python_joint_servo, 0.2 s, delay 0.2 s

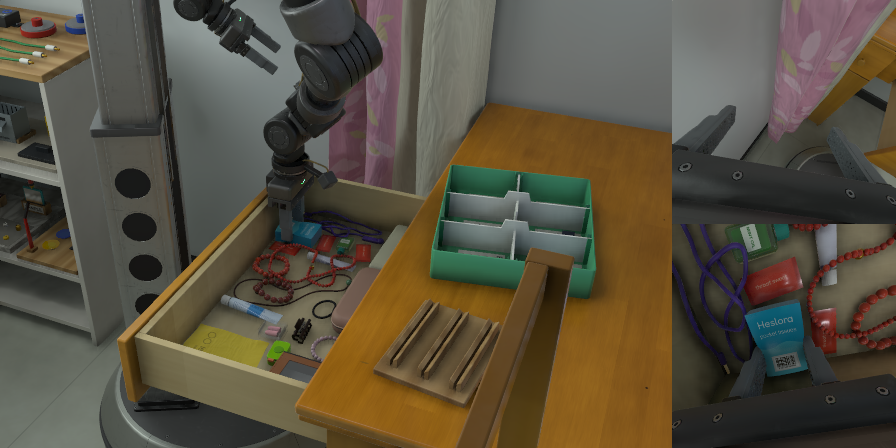R joints 28 1 -120 65 -33 -44 -7, 158 -45 655, 0 0 -100, -42 -91 0, 42. L joints -58 30 -17 104 23 5 -158, 129 364 839, 77 -4 -64, -6 -100 -2, 110. Torso joints 937. Base. Camera 149 -1378 1526, 6 84 -54, 100 -7 0
right.servo_j([0.481, 0.020, -2.094, 1.131, -0.583, -0.770, -0.129])
right.gripper.move(0.042)
left.servo_j([-1.009, 0.523, -0.290, 1.807, 0.403, 0.079, -2.755])
left.gripper.move(0.110)
torso.move(0.937)
base.move(0.000, 0.000, 0.000)

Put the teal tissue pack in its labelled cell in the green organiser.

right.servo_j([0.523, 0.063, -2.048, 1.308, -0.710, -0.866, -0.024])
left.servo_j([-1.008, 0.522, -0.290, 1.805, 0.402, 0.079, -2.755])
